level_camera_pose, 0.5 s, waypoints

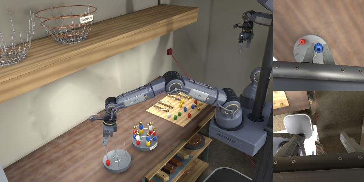R 721 615 1656, 0 100 0, 73 0 69, 110. L -200 856 1012, -24 97 -3, -12 0 99, 20. Base. Camera 993, -2 48 87, 100 4 0
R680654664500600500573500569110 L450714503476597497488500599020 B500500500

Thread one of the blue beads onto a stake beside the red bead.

L450733503476597497488500599010
